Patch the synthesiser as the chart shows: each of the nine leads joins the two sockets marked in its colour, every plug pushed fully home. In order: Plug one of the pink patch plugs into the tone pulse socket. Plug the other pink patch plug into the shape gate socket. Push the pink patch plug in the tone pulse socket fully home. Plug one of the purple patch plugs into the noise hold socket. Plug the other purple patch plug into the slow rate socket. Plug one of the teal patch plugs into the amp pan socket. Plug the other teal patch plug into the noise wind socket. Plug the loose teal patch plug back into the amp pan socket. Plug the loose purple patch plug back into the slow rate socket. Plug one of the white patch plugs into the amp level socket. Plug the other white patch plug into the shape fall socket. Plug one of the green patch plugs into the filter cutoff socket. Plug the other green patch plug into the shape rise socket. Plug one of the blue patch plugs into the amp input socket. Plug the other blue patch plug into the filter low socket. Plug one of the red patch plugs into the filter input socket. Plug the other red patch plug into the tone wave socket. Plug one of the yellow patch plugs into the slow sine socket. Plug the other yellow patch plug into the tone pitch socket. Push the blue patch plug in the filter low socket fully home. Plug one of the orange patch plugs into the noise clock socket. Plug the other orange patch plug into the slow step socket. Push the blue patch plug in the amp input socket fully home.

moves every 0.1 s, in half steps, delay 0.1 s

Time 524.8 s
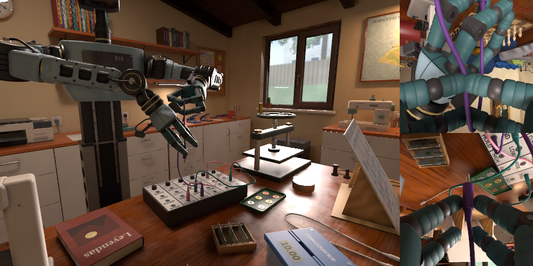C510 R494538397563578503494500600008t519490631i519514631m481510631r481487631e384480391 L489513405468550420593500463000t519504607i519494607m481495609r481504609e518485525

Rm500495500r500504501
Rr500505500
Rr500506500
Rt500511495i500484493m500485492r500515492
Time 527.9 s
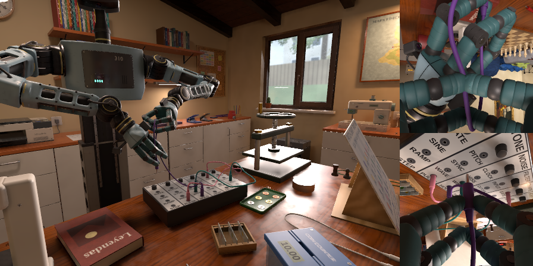C510 R469555420567574504493500600004t519493629i519513630m481504631r481495631e365492389 L464533427468550420593500463000t519504607i519494607m481495609r481504609e514493539

R494560503 L496562502e489528493
R494540501 L496542502e494518495
R494522501 L498524502
hold
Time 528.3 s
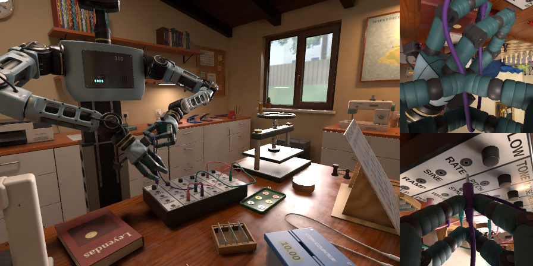C510 R469567420567574504494501600004t519493629i519513630m481504631r481495631e366498391 L464544427467550420593500462000t519504607i519494607m481495609r481504609e512498539

hold
hold
hold
R502504498504506504500
R506508496509510507500 L498502500
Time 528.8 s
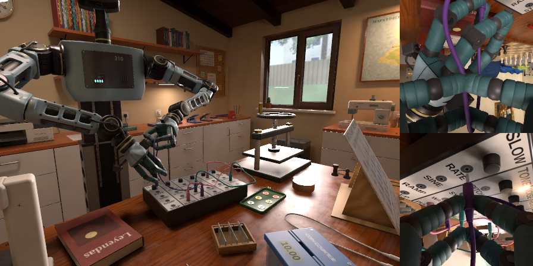C510 R469568420567574504494501600004t519493629i519513630m481504631r481495631e365499391 L464546427468550420593500463000t519504607i519494607m481495609r481504609e512498539

R506510496509510507500 L498504500
R504508498 L498506502
R500508500 L498508502
R498510500 L498510502
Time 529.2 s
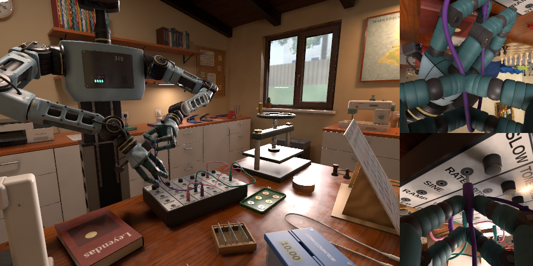C510 R470570419565576504498496600004t519493629i519513630m481504631r481495631e367499392 L464546427468550420593500463000t519504607i519494607m481495609r481504609e512498539

R496514500t499522487i500461470 L498514500
R498516500 L498518500e490518503
R498520500 L498516500e490518503
R498522500 L498514502e492514503
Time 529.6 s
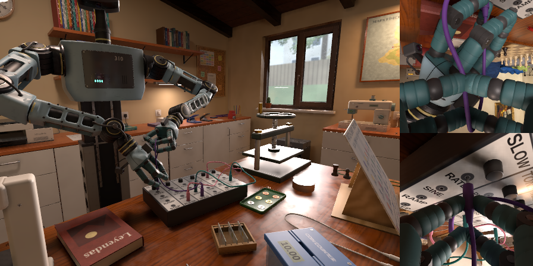C510 R470571419565576504499496600004t518492629i519512630m481504631r481495631e368500392 L464549427467550420593500463000t519504607i519494607m481495609r481504609e511500539

R498522498 Le498506500
R498526498
L500502498
Rt501524484i500463473
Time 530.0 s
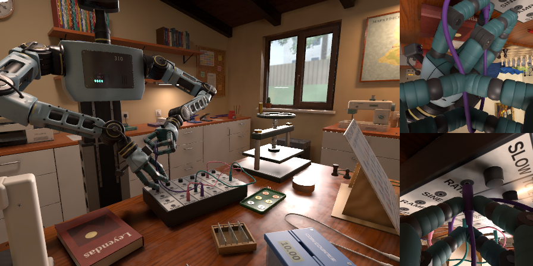C510 R469574419565576504499496600004t517492629i519512630m481504631r481495631e368501393 L464550428468550420593500463000t519504607i519494607m481495609r481504609e510501539

hold
hold
hold
R500508498t501523486
R500502498
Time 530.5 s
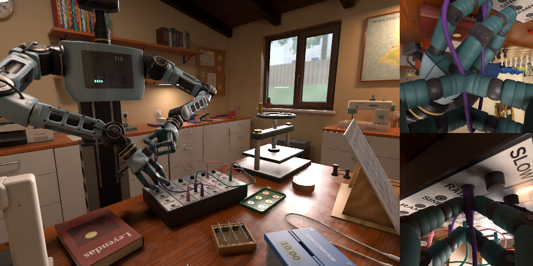C510 R469574419565576504499496600003t518493628i519512630m481504631r481495631e368501393 L464551427468550420593500463000t519504607i519494607m481495609r481504609e510502539

R500498498
R500496498
R500496498
hold
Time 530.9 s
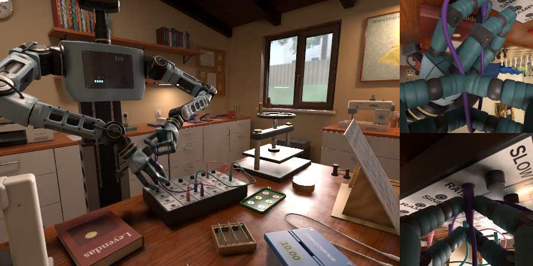C510 R469574419564576504499496600004t518493628i519513630m481504631r481495631e368501393 L464551427468550420593500463000t519504607i519494607m481495609r481504609e510502539

hold
Rt500512494i500479489m500478487r500522487 L516504499
R500500500t499500500i500501500m500499500r500499500 L534510495
R500502500t500498500i500502500m500502500r500498500 L549514492
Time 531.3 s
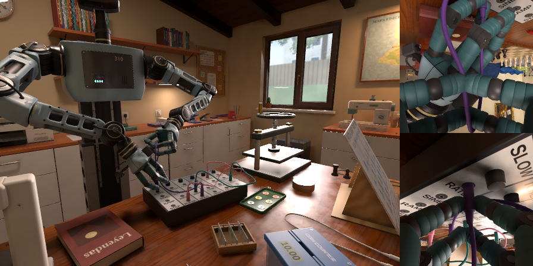C510 R469574419565576504499496600005t518492629i519513630m481504631r481494631e368501393 L465551427468550420593500463000t519504607i519494607m481495609r481504609e511501539

Rt500496500i500503500m500504500r500496500 L555516489
R500504500t500488501i500509500m500515500r500487500 L555516489
R500502500t500476502i500523500m500525500r500477500 L555516489
R496494500t500482502i500518501 L549514492
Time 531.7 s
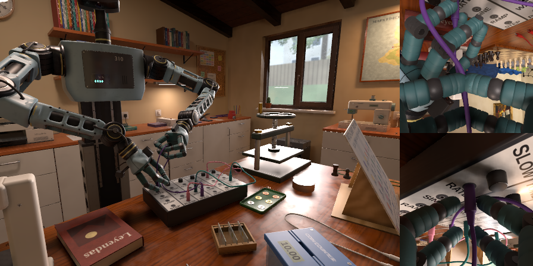C510 R470574419565576504499496600020t518484630i519520631m481513632r481485632e368501393 L474554425467550420593500462000t519504607i519494607m481495609r481504609e513496536

R492480501t500489501i500508500 L543512492
R488456501 L530506495
R484434501 L518504498
R480416500i500499500
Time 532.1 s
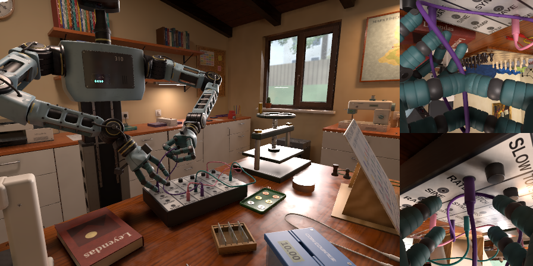C510 R469570419565576504499496600048t518469631i519533631m481531631r481469631e367500392 L481556424467550420593500463000t519504607i519494607m481495609r481504609e517489531

R470408501m500501500
R450408498 L496498498502500498500
R429410496 L491496493508500495500
R421408489 L482494479521500490500e498510478
